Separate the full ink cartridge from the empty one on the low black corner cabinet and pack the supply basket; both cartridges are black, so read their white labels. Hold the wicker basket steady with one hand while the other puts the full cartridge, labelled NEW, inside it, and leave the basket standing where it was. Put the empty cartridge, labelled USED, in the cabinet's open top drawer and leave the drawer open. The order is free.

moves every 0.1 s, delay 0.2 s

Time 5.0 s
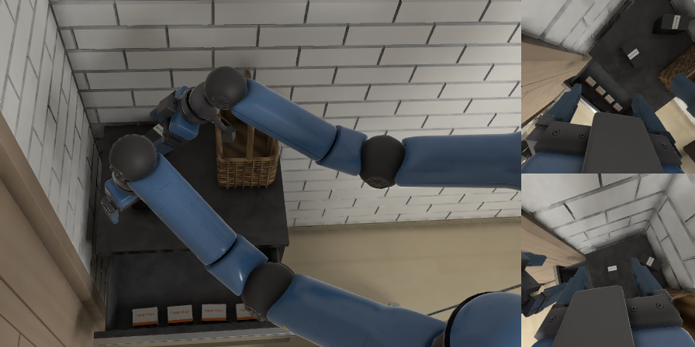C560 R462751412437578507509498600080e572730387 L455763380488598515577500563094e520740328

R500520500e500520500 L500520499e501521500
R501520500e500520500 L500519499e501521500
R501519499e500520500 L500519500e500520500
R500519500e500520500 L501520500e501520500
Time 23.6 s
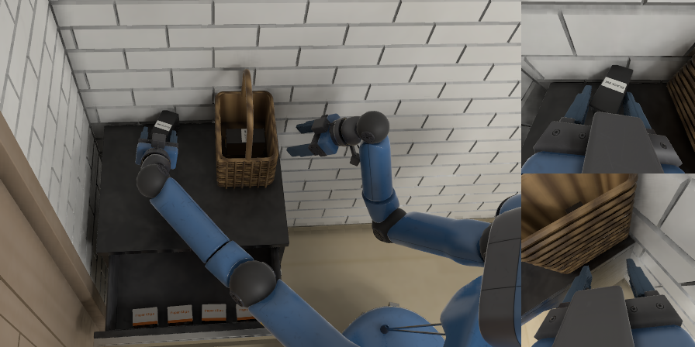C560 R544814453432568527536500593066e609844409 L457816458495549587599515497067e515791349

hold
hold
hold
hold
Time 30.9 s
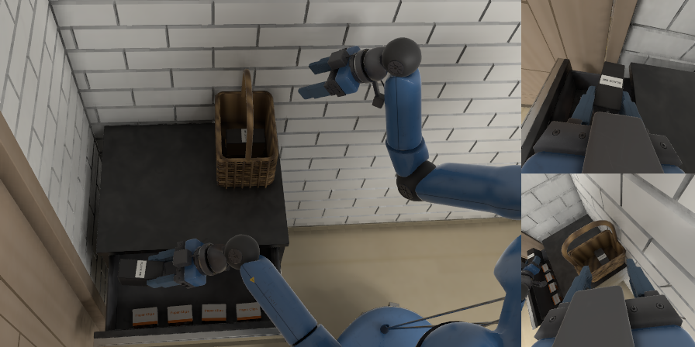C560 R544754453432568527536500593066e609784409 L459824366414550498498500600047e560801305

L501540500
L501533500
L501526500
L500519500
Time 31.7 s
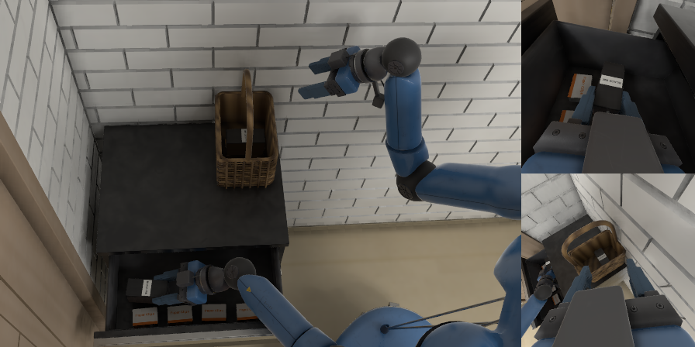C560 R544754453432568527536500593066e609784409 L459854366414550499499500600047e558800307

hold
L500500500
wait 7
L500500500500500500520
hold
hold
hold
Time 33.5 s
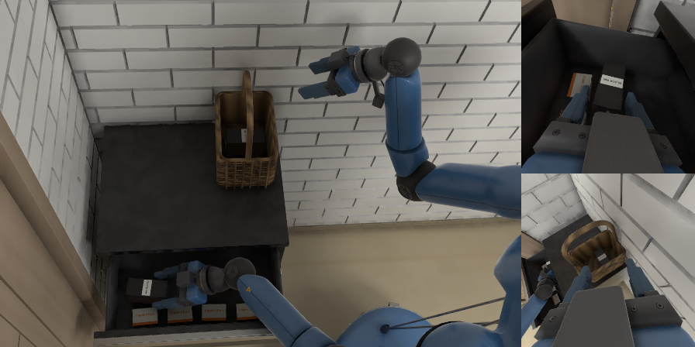C560 R544754453432568527536500593066e609784409 L459854366414550499499500600067e557800308

L501470496501501500500
L501459492501503500500
L500451493
L500446497
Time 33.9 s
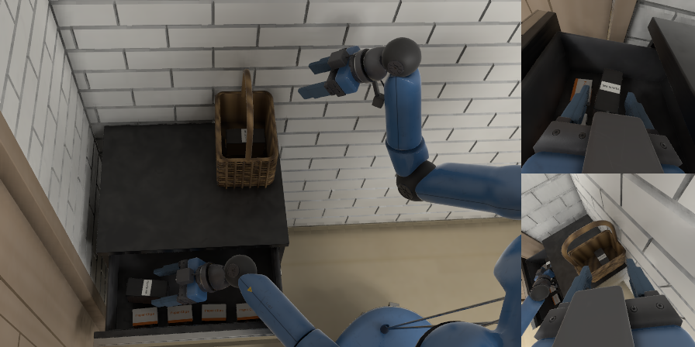C560 R544754453432568527536500593066e609784409 L459846365414551500499500600067e560801305

L500448502499499500500
L499455506499498500500
L499465507
L499474505500498500500
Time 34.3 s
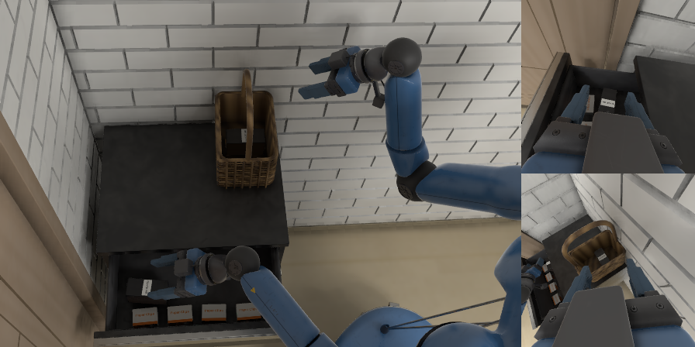C560 R544754453432568527536500593066e609784409 L459824363414551501501500600067e561802302

L499485502
hold
hold
hold
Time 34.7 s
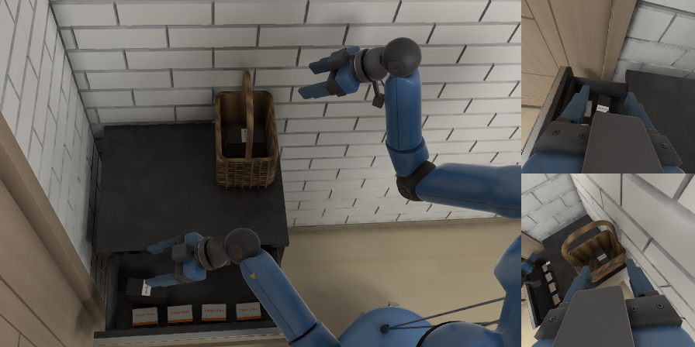C560 R544754453432568527536500593066e609784409 L459812366414551499499500600067e558800306

hold
hold
L500500499
hold
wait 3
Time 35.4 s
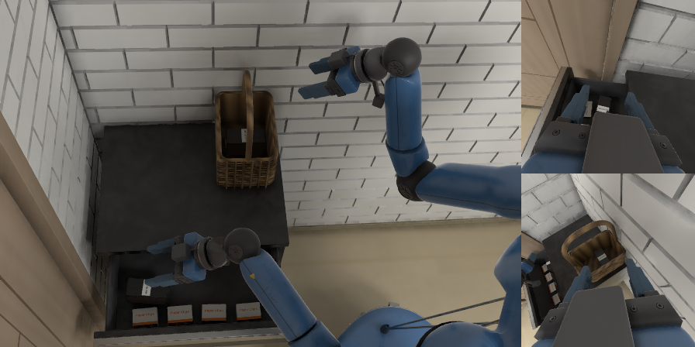C560 R544754453432568527536500593066e609784409 L459812365414551499499500600067e559800306

hold
hold
hold
hold
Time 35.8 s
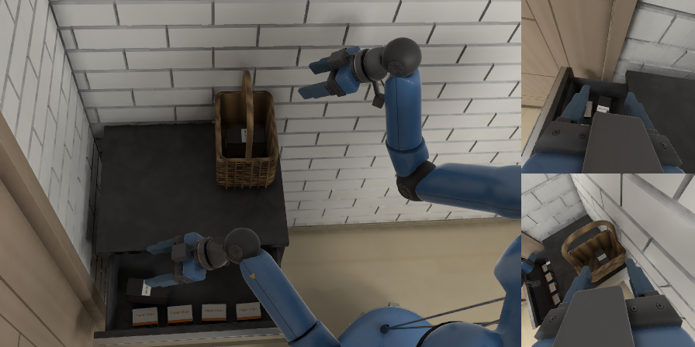C560 R544754453432568527536500593066e609784409 L459812365414551499499500600067e559800306

hold
hold
hold
hold
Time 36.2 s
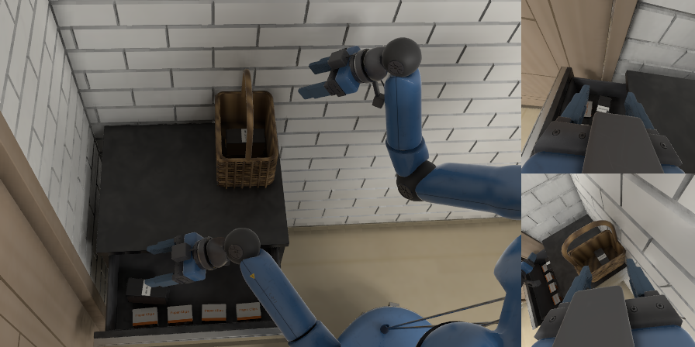C560 R544754453432568527536500593066e609784409 L459812365414551499499500600067e559800306

done
